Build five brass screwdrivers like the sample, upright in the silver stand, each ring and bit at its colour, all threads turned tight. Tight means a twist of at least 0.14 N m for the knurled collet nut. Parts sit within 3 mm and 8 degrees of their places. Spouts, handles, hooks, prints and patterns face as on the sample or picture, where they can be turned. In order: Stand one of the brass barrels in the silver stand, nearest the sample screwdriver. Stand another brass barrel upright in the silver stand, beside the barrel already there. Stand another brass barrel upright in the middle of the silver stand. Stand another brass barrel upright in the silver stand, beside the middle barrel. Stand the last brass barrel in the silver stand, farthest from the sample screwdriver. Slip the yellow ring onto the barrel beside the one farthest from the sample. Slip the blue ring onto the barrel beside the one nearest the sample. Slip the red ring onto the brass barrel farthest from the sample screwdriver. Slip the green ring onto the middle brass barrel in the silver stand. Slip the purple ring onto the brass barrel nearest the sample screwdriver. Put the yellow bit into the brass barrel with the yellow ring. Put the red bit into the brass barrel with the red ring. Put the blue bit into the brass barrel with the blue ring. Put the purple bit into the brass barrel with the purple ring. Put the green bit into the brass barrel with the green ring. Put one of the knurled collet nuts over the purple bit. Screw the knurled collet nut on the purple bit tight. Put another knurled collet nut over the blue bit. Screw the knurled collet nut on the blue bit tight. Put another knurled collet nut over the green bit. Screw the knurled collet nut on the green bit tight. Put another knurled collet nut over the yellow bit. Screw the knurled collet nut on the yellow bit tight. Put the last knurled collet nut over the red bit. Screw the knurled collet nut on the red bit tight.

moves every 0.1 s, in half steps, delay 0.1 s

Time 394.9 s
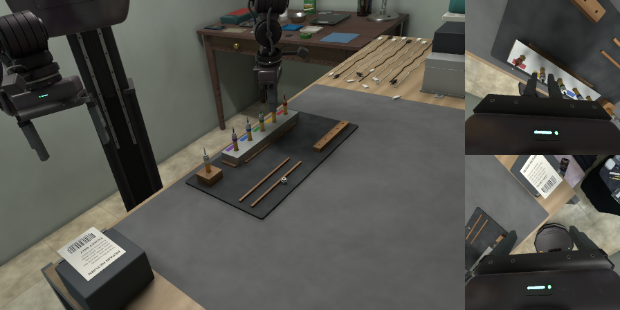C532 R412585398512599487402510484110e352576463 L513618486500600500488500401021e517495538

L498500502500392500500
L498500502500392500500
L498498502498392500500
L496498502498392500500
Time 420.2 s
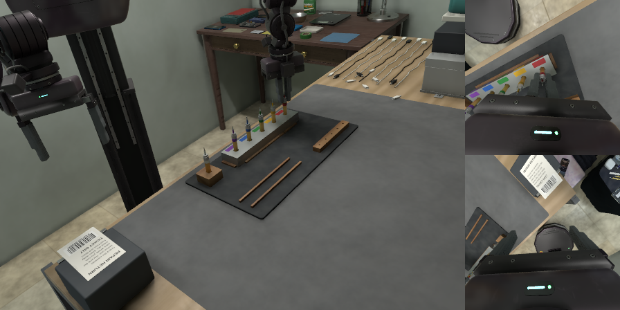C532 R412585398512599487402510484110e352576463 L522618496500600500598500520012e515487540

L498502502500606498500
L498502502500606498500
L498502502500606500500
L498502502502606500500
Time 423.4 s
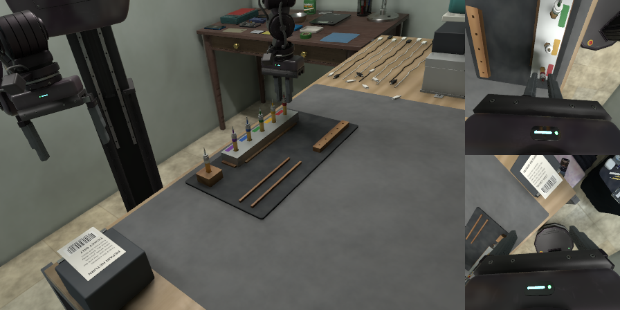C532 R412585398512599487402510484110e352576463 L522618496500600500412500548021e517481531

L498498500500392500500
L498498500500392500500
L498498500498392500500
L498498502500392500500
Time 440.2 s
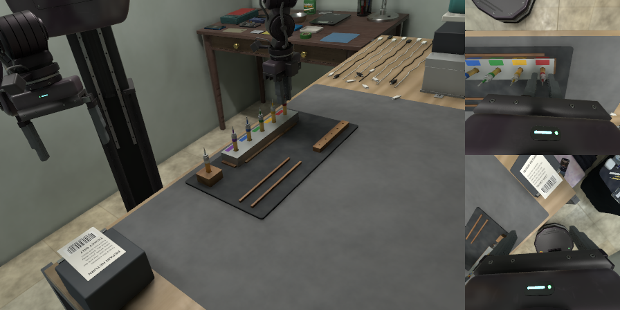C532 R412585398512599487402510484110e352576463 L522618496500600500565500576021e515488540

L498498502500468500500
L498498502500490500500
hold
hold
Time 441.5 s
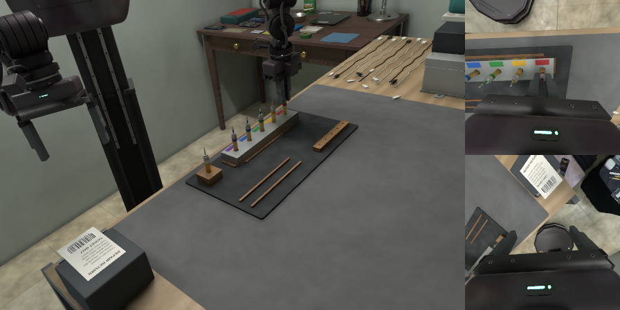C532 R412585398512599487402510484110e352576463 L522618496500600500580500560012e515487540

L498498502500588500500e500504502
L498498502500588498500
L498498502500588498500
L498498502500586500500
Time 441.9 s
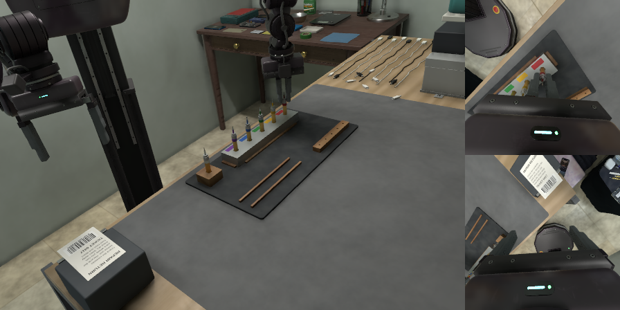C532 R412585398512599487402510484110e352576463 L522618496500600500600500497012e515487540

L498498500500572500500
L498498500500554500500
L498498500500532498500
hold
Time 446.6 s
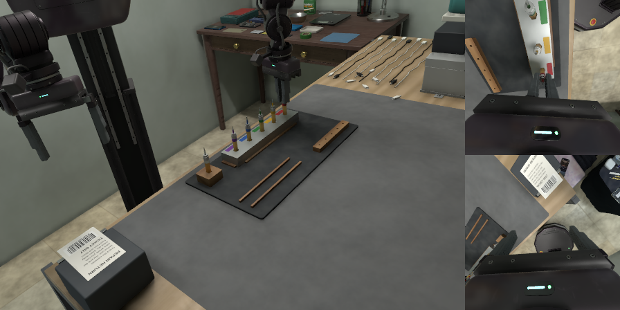C532 R412585398512599487402509484110e352576463 L521618496502600501448501585012e517482530

L492498499498510504500
L496498502498486504510
L500498502498478502500
L502498502500482500500
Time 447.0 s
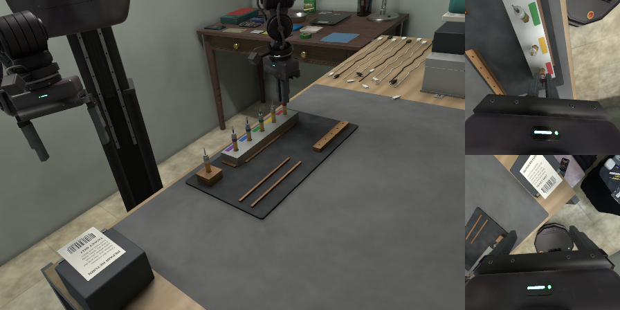C532 R412585398512599487402510484110e352576463 L521618496500600500452500588012e517481530

L502496502500492500500
hold
hold
hold
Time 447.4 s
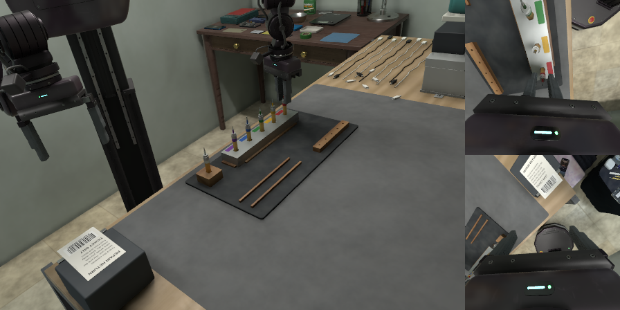C532 R412585398512599487402510484110e352576463 L522618496500600500447500585022e517481530

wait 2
L498492502
L498482502
L494464504
L490448507500500500538
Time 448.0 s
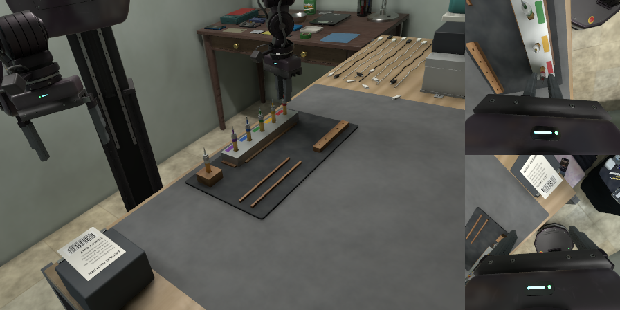C532 R412585398512599487402510484110e352576463 L522616496500600500447500585022e516479530

L483434515
L477428519
L472430524
L470440524
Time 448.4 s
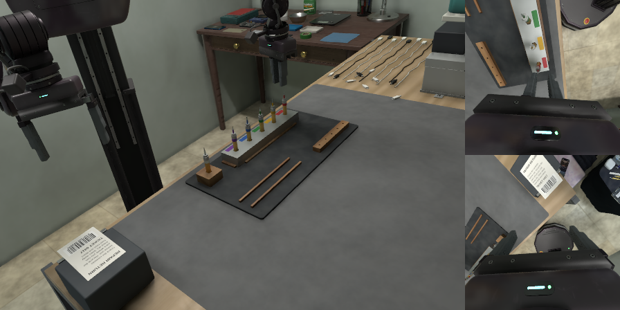C532 R412585398512599487402510484110e352576463 L519603499501600500447500585023e509465530

L477458519
L485476511
L494490506
hold
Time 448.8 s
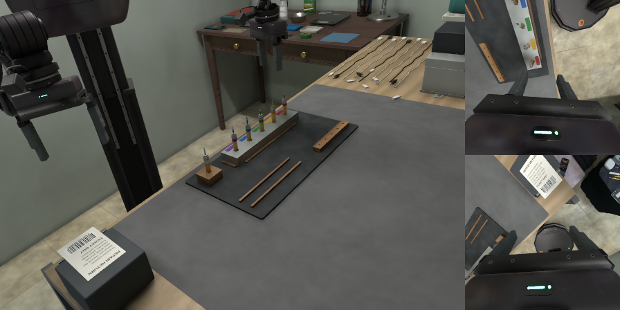C532 R412585398512599487402510484110e352576463 L514593503500600500447500585060e501454531

hold
hold
hold
hold
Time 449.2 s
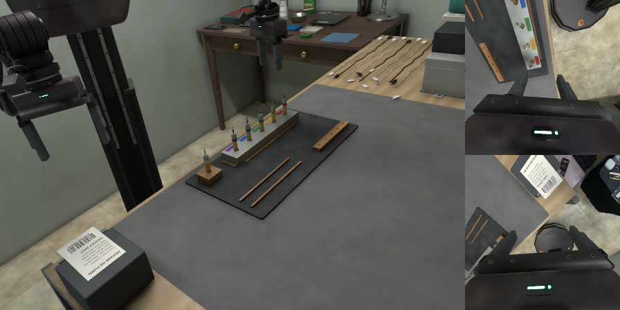C532 R412585398512599487402510484110e352576463 L514593503500600500447500585060e501454531

hold
L498498502
hold
hold
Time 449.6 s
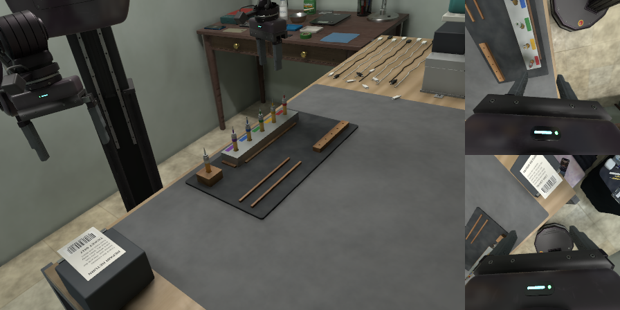C532 R412585398512599487402510484110e352576463 L514593503500600500447500585060e501454531

hold
hold
hold
hold
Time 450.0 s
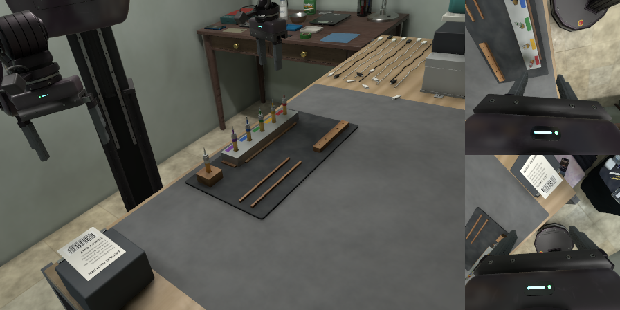C532 R412585398512599487402510484110e352576463 L514593503500600500447500585060e501454531

done
